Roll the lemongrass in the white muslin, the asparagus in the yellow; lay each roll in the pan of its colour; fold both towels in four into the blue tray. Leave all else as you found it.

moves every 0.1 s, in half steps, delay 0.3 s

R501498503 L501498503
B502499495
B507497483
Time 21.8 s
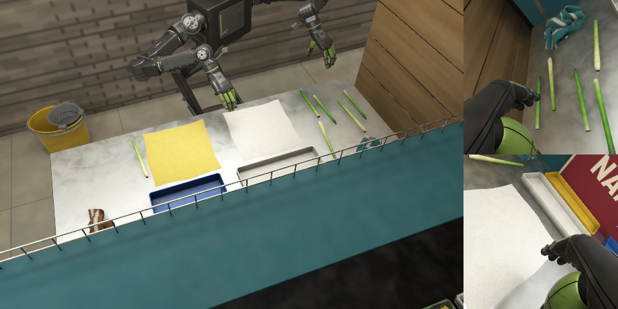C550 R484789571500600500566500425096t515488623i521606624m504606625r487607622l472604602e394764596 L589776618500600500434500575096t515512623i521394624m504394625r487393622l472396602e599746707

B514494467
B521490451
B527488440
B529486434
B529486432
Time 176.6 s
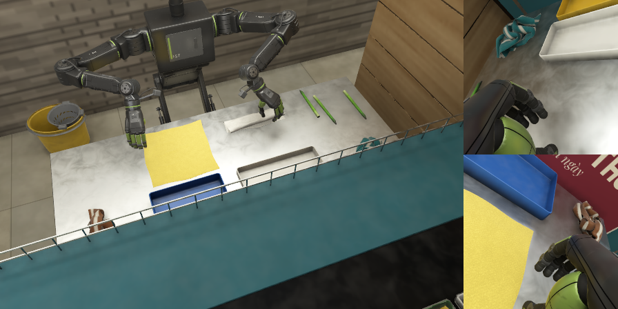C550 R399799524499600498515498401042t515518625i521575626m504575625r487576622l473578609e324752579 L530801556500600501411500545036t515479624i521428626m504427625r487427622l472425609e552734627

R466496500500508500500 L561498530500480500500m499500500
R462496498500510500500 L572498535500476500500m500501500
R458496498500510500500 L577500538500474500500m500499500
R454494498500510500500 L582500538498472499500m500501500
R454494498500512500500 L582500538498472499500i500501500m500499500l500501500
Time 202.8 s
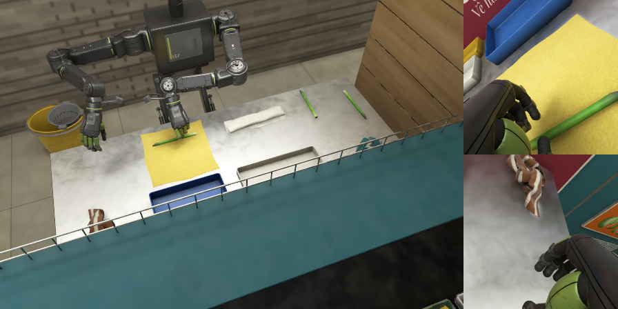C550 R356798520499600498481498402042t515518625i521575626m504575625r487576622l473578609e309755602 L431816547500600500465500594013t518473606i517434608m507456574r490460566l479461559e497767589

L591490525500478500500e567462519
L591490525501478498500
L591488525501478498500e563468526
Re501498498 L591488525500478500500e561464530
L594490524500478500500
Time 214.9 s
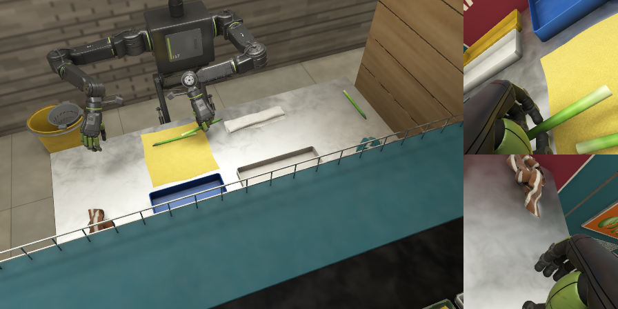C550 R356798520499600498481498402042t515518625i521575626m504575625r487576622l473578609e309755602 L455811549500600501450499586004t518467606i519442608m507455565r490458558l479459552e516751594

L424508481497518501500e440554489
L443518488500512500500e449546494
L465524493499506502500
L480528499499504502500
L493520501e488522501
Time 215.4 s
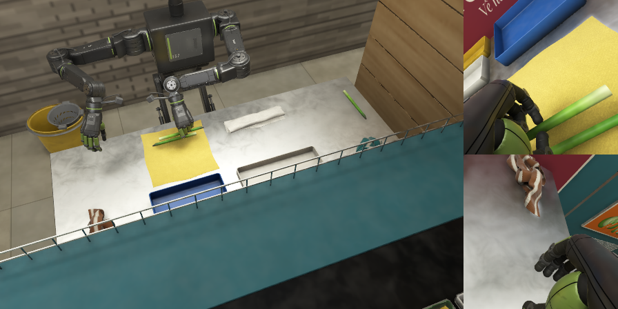C550 R356798520499600498481498402042t515518625i521575626m504575625r487576622l473578609e309755602 L433813543500600501465499594004t518467606i519442608m507455565r490458558l479459552e499759589

L498510504e493518501
hold
hold
hold
hold
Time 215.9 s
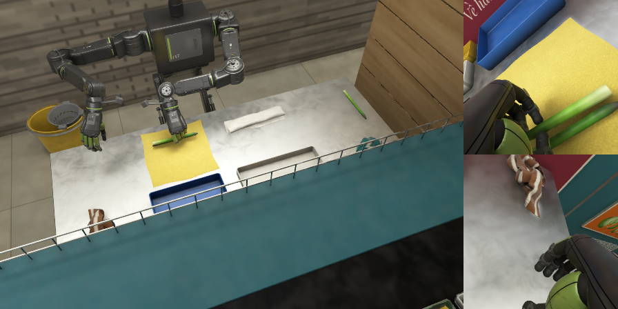C550 R356798520499600498481498402042t515518625i521575626m504575625r487576622l473578609e309755602 L427819542500600501468499595004t518467606i519442608m507455565r490458558l479459552e494765589

hold
L504498505
hold
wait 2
L501502503498498499500
L500504500498494499500
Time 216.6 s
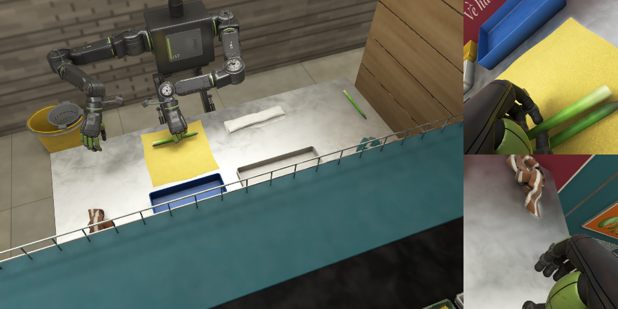C550 R356798520499600498481498402042t515518625i521575626m504575625r487576622l473578609e309755602 L428819542499600500468499595004t518467606i519442608m507455565r490458558l479459552e494765589

L500506500500492500500
L502506501500494500500
hold
hold
hold
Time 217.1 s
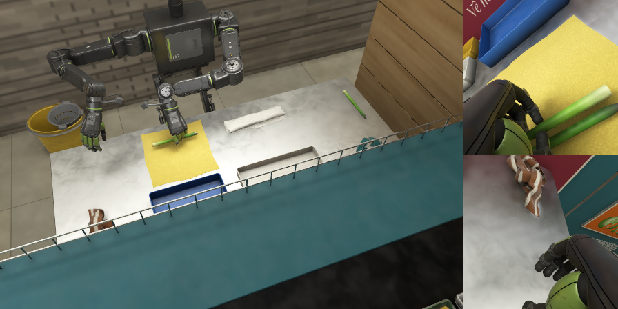C550 R356798520499600498481498402042t515518625i521575626m504575625r487576622l473578609e309755602 L428821541500600500464500593004t518467606i519442608m507455565r490458558l479459552e493766589

L501498503500498500500t500498499i500502499
Lt501500500i500501500
Lt500502500i500498500
Lt500505500i500496500
Lt499506501i499493499m500501502r500500502l500500502
Lt499503500i499495500m500501505r500500503l500500503
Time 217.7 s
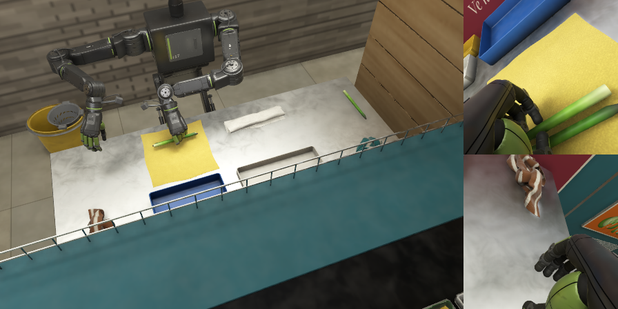C550 R356798520499600498481498402042t515518625i521575626m504575625r487576622l473578609e309755602 L428821541500600500463500593004t518467606i518441608m507455565r490458558l479459552e492766589

Lm500500506r500500504l500501503
Lm500500506r500500503l500500503
Ll500500502
Lm500501503r500500502l500500502
Lr500500502
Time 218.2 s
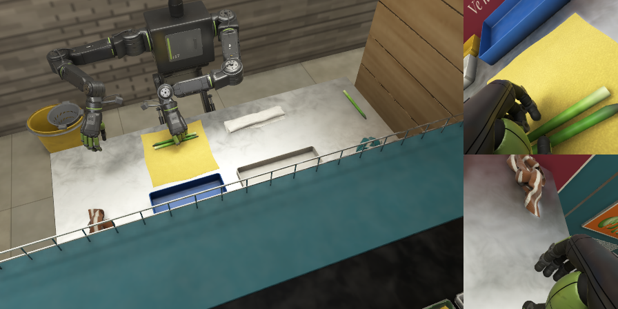C550 R356798520499600498481498402042t515518625i521575626m504575625r487576622l473578609e309755602 L428821541500600500463500593012t517472607i518435608m507456569r490458561l478459555e492766589

hold
Lr500501501
L502490501r500501501l501501501
L504478502
L513468505r500501501
L528462508500496500500l500501501
L552466513500490500500
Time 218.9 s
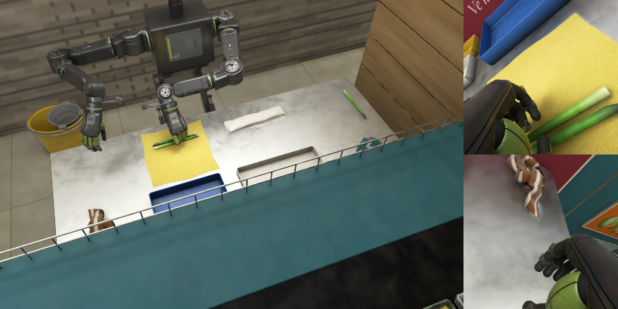C550 R356798520499600498481498402042t515518625i521575626m504575625r487576622l473578609e309755602 L428820541500600500463500593012t517472606i518434608m507457574r490459565l478460559e493765588

L576478519500486500500
L592488523500482500500e571500515
L598490524500480500500e571504519
L595492525500482500500e569500523
L593490521500482500500e568472524
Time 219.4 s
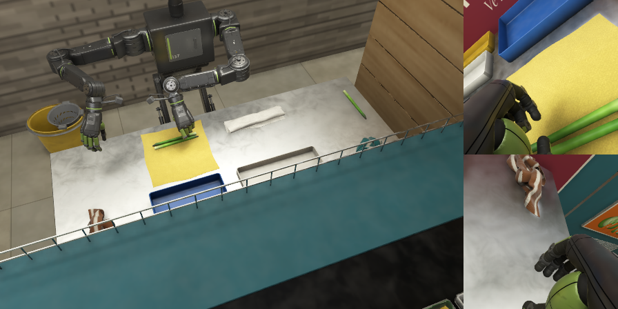C550 R356798520499600498481498402042t515518625i521575626m504575625r487576622l473578609e309755602 L438813544500600500457500590012t517472606i518434608m507457574r490460566l478461560e502761589

L594492522501482498500e565468527
L595488525501482498500
L595490525500482500500
L596490523500482500500
L596492523501480498500
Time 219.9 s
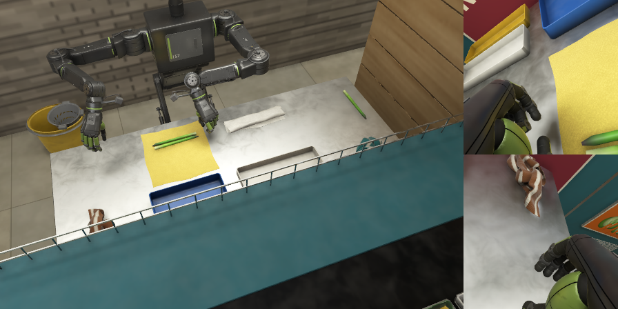C550 R356798520499600498481498402042t515518625i521575626m504575625r487576622l473578609e309755602 L464811549500600499442500582012t517472606i518434608m507457574r490460566l478461560e522758596

L594492524501482498500
L594490524500482500500
L595490525500482500500
L595492525500480500500
L595494525500480500500
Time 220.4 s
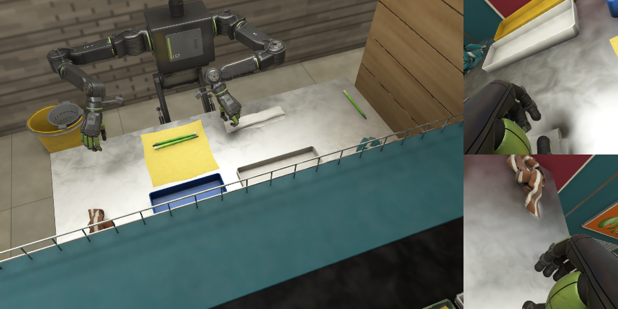C550 R356798520499600498481498402042t515518625i521575626m504575625r487576622l473578609e309755602 L492809556500600500428501570012t517472606i518434608m507457574r490460566l478461560e543756612

L594494524500482500500
L594494524501482498500
L594494527501480498500
L594496527500480500500
L594498527500480500500
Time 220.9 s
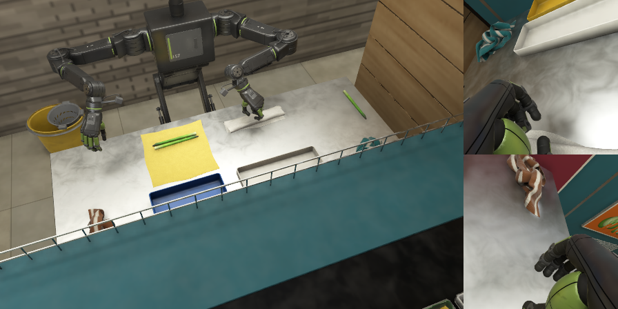C550 R356798520499600498481498402042t515518625i521575626m504575625r487576622l473578609e309755602 L515807561500600499418500557012t517472606i518434608m507457574r490460566l478461560e554755625

L594498527500480500500
L594500527500478500500
L594500527500478500500
L593502528498480499500
L591502529498480499500
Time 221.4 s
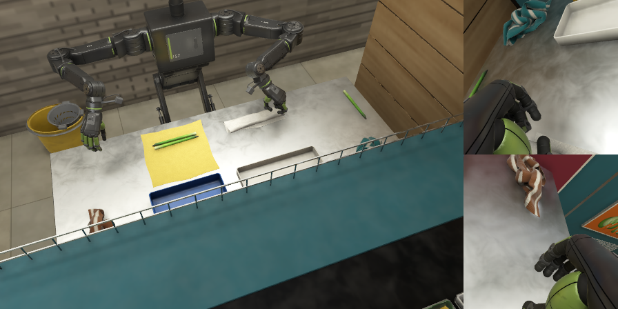C550 R356798520499600498481498402042t515518625i521575626m504575625r487576622l473578609e309755602 L540807568500600500409500541012t517472606i518434608m507457574r490460566l478461560e561755641

L593500528501478498500
L592500528501478498500
L592502528500480500500i500499500
L593502528498478499500
L592500528498478499500
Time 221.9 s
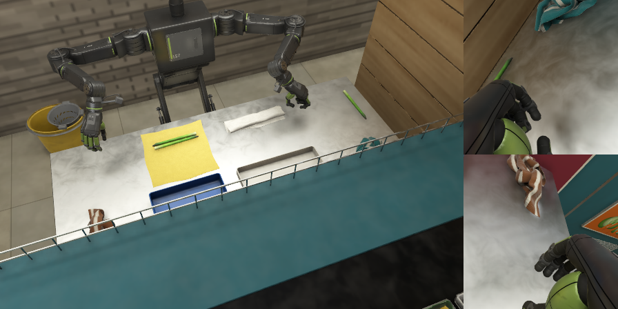C550 R356798520499600498481498402042t515518625i521575626m504575625r487576622l473578609e309755602 L566807575500600500402500522012t517472606i518434608m507457574r490460566l478461560e565756654

L591500529500478500500
L593502530500480500500t501501500
L592502528499480497500
L593500528499478497500t500501500
L590500527500478500500e500496487
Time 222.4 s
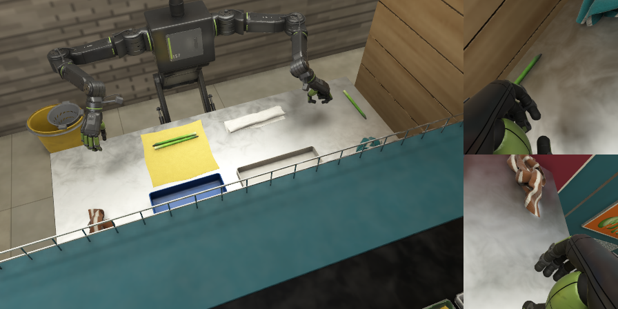C550 R356797520499600498481498402042t515518625i521575626m504575625r487576622l473578609e309755602 L593808582499600500400499500012t517472606i518434608m507457574r490460566l478461560e565756660

L592500528500478500500e498494478
L592500528499480497500
L584508526499482497500
L574520523501484498500
L554530517501488498500
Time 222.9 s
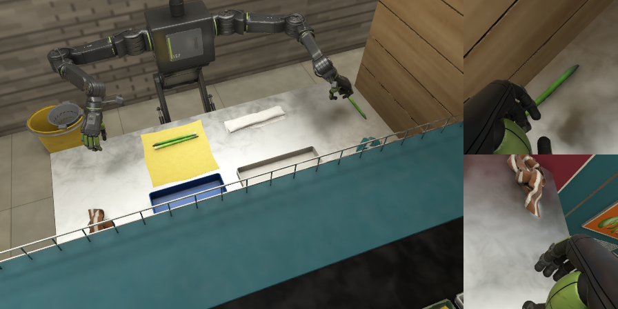C550 R356797520499600498481498402042t515518625i521575626m504575625r487576622l473578609e309755602 L616809589499600500402499482013t517473606i518434608m507457574r490460566l478461560e565756657

L536534512501492498500
L519526507498494499500
L505510503
L499500502
hold
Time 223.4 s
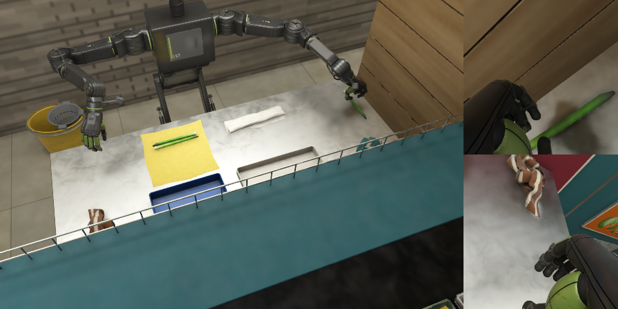C550 R356798520499600498481498402042t515518625i521575626m504575625r487576622l473578609e309755602 L634816594500600500405500469013t517473606i518433608m507457574r490460566l478461560e563759647

hold
hold
hold
L497498501
hold
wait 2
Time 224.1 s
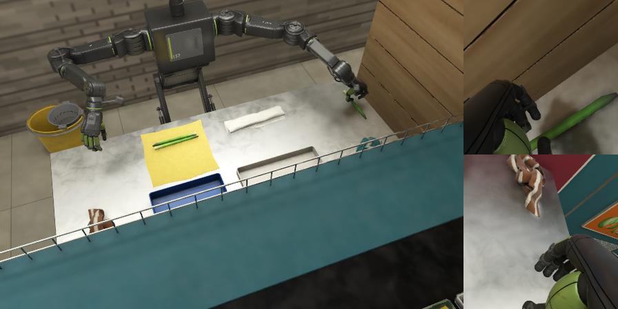C550 R356797520499600498481498402042t515518625i521575626m504575625r487576622l473578609e309755602 L635817594500600499405500468013t517473606i518433608m507457574r490460566l478461560e563760647

L499510502
L498524504
L498530504503500499500
L500528504
L498518504
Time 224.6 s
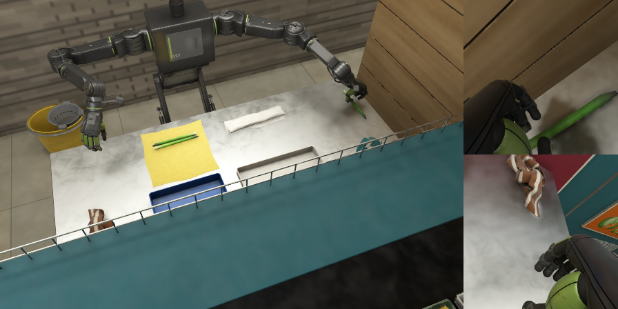C550 R356797520499600498481498402042t515518625i521575626m504575625r487576622l473578609e309755602 L634819594500600499405500468013t517473606i518433608m507457574r490460566l478461560e563760647

hold
hold
hold
hold
hold
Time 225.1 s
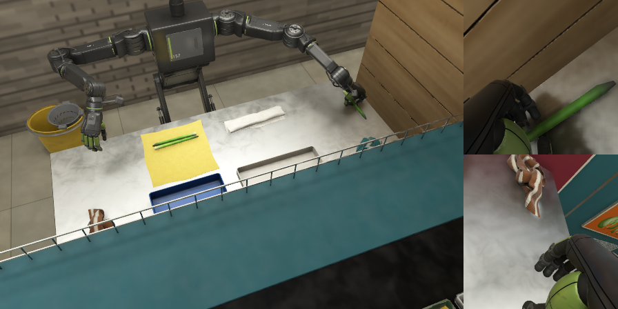C550 R356797520499600498481498402042t515518625i521575626m504575625r487576622l473578609e309755602 L634824595500600501405501468013t517473606i518433608m507457574r490460566l478461560e563762646

hold
L499500502
hold
L499500502
L499500502
hold
L499500502
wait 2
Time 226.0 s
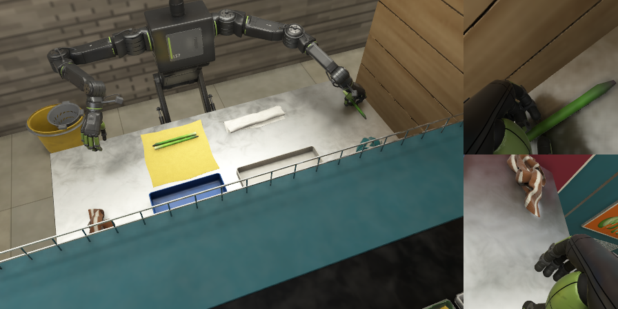C550 R356797520499600498481498402042t515518625i521575626m504575625r487576622l473578609e309755602 L634825595500600501405501468013t517473606i518433608m507457574r490460566l478461560e563763646

Lt500495500i500505500
hold
Li500505500
Lt500498500i500505500
Lt500498500i500505500
Lt500502500i500501500
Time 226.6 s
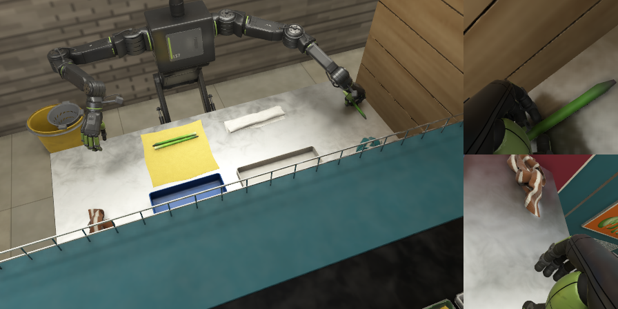C550 R356797520499600498481498402042t515518625i521575626m504575625r487576622l473578609e309755602 L634825595500600501405501468007t517469607i518438608m507457574r490460566l478461560e563763646

Lt500499498i500502498m500500499r500500499l501499499
Lt501498498i501502498m500500497r500500497l501499497
L499500502t501496498i501504498
Lm500500497r500500497l501500497
Lm500500497r500500497
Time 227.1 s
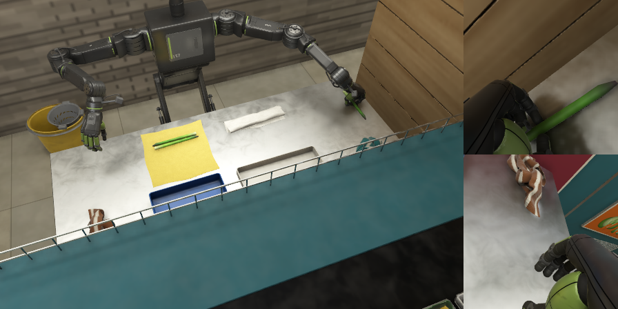C550 R356798520499600498481498402042t515518625i521575626m504575625r487576622l473578609e309755602 L634825595500600501405501468005t517469606i518441607m507457574r490460565l479461559e563763646

Lm500500497r500500497l500500498
Lm500500497r500500497l500500498
hold
Lm500500497r500499498l500499498
L499500502
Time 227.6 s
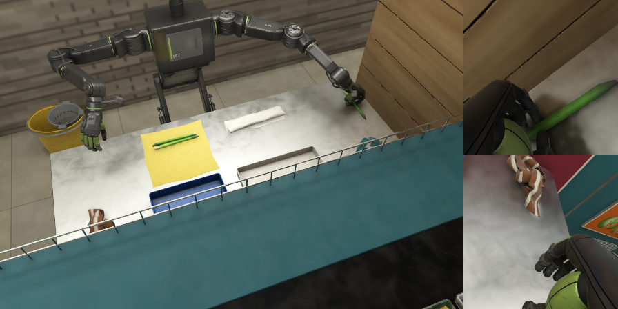C550 R356798520499600498481498402042t515518625i521575626m504575625r487576622l473578609e309755602 L634825595500600501405501468003t518467606i519441607m507457568r490460560l479460554e563763646

hold
Lm500499499r499499499l500499499
hold
L499498502
L499496502
L500492500
L500486500
L497482501
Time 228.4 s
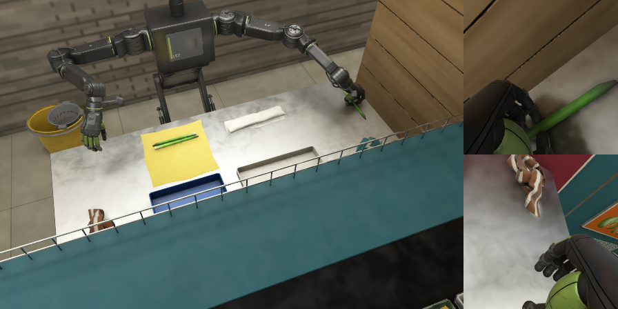C550 R356798520499600498481498402042t515518625i521575626m504575625r487576622l473578609e309755602 L634825595500600501405501468004t518467606i519441607m507456564r490459557l478459552e563763646

L498480504
L497478501
L494474499500502500500
L488470498
L475468496497504501500
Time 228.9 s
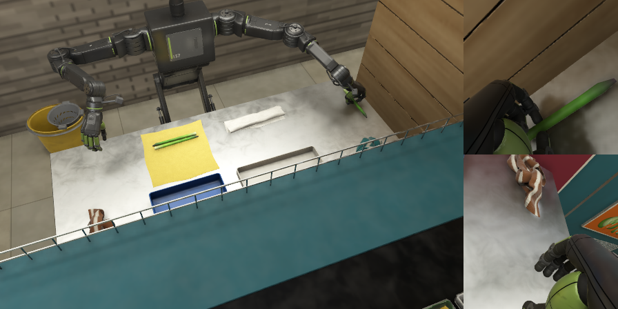C550 R356797520499600498481498402042t515518625i521575626m504575625r487576622l473578609e309755602 L634822595500600501405501468004t518467606i519441607m507456564r490458557l478459552e563762647

L462468491497508501500
L454470489500510500500
L448472487500512500500
L440476485499514502500
L432482483499514502500
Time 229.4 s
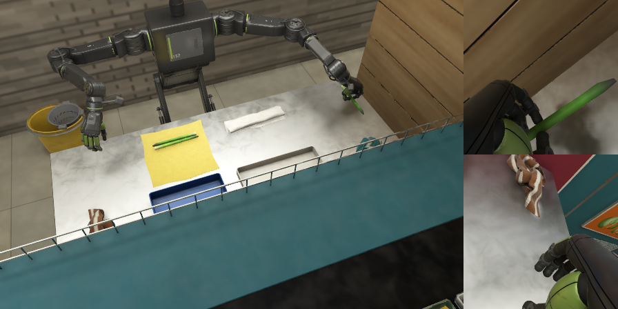C550 R356797520499600498481498402042t515518625i521575626m504575625r487576622l473578609e309755602 L627814593500600500404500473004t518467606i519441607m507456564r490458557l478459552e565758654

L423488478499516502500
L420492476500518500500
L417494477500518500500
L415494476499520502500
L415496476501520503500
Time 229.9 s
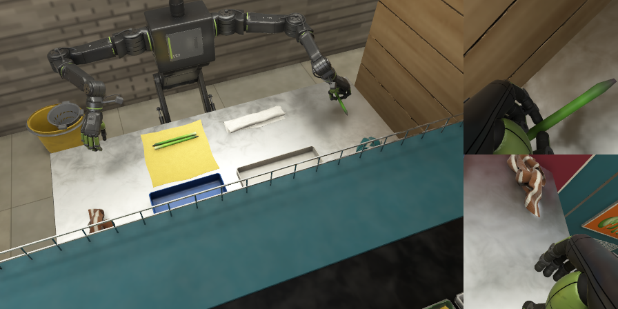C550 R356797520499600498481498402042t515518625i521575626m504575625r487576622l473578609e309755602 L610810588500600499401500486004t518467606i519441607m507456564r490459557l478459552e565757659

L417496477502518501500
L415496476500520500500
L415496476499520502500
L415496476499518502500e499496481
L417496477500518500500e498492474
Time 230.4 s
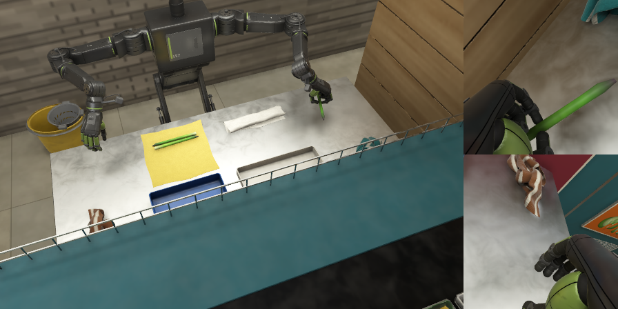C550 R356798520499600498481498402042t515518625i521575626m504575625r487576622l473578609e309755602 L588809581500600500400500503004t518467606i519441607m507456564r490458557l478459552e565757660

L418496475500520500500
L415496476500520500500
L417496477499518502500
L417496477501518503500
L419496478502518501500
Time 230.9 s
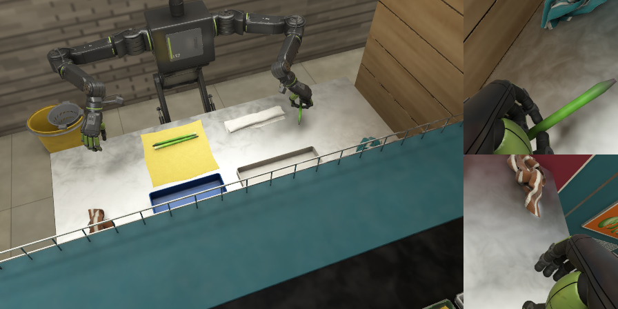C550 R356798520499600498481498402042t515518625i521575626m504575625r487576622l473578609e309755602 L565809574500600499402501522004t518467606i519441607m507456564r490458557l478459552e565756654

L417496477500520500500
L417496477500520500500
L417496477499518502500
L417496477499518502500
L417498477500520500500
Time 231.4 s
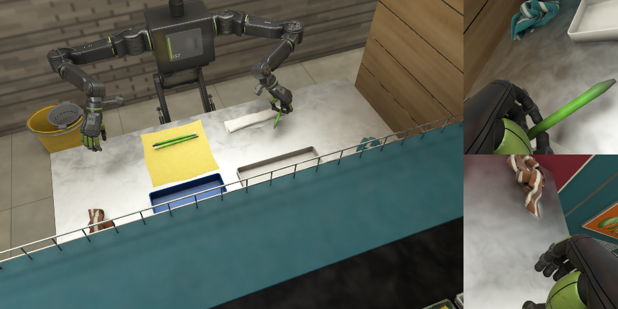C550 R356798520499600498481498402042t515518625i521575626m504575625r487576622l473578609e309755602 L543808568500600500408500538004t518467606i519441607m507456564r490458557l478459552e562756643

L417498477500520500500
L417498477500518500500
L416500479499518502500
L418500480499518502500e464498448
L418500480500520500500e457492444
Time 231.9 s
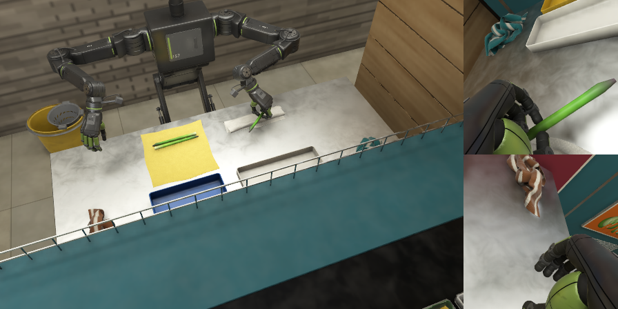C550 R356798520499600498481498402042t515518625i521575626m504575625r487576622l473578609e309755602 L520808561500600500416500554004t518467606i519441607m507456564r490459557l478459552e556757629

L418500480500520500500e457496448
L418500480499518502500
L416500479499518502500t499499499i501504498r500499500
L418504480500518500500
L418502480498518499500
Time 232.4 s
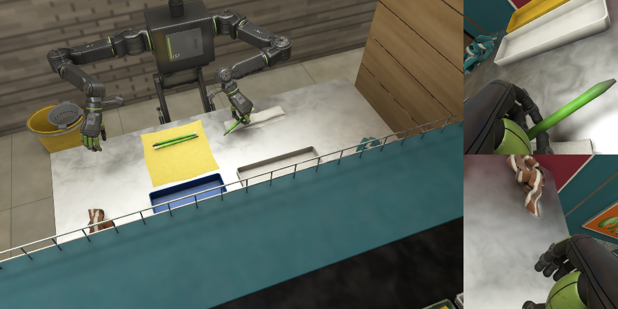C550 R356797520499600498481498402042t515518625i521575626m504575625r487576622l473578609e309755602 L497808555500600500427500568004t518467606i519441607m507456564r490458557l478459552e545756614

L418502480497518501500
L417504482499518502500
L417504482499518502500
L417502482500518500500
L418502480500518500500
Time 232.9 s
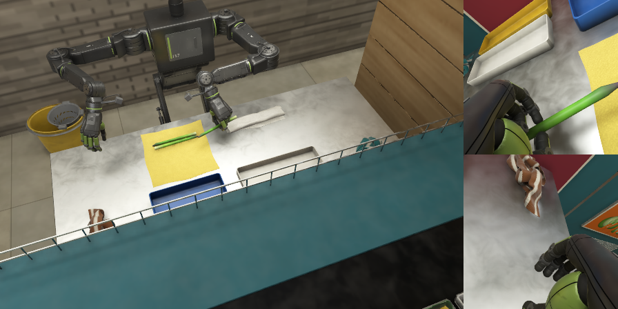C550 R356798520499600498481498402042t515518625i521575626m504575625r487576622l473578609e309754602 L474810548500600499439500579004t518467606i519442607m507456564r490458557l478459552e531757601

L420502481499516502500
L417502482499518502500
L417504482498518499500e428512478
L420504481498516499500
L425508484499516502500
